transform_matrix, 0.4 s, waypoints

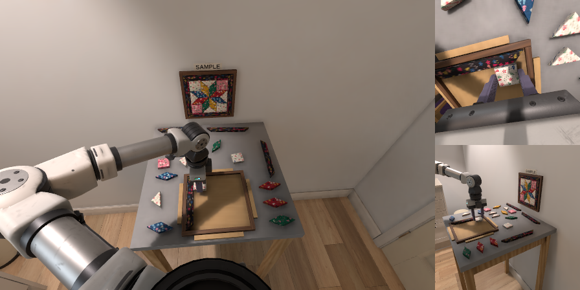R 654 26 31, 0 0 -100, 100 0 0, 44. Base. Head -4 46. Camera 250 -6 633, 70 -5 -72, -8 -100 0
matrix: -0.001 1.000 0.002 0.654 1.000 0.001 0.004 0.026 0.004 0.002 -1.000 0.031; gripper: 0.044
base: 0.000 0.000 0.000
head: -0.077 0.799

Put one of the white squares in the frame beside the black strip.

matrix: -0.001 1.000 0.003 0.654 1.000 0.001 0.005 0.027 0.005 0.003 -1.000 0.027; gripper: 0.080
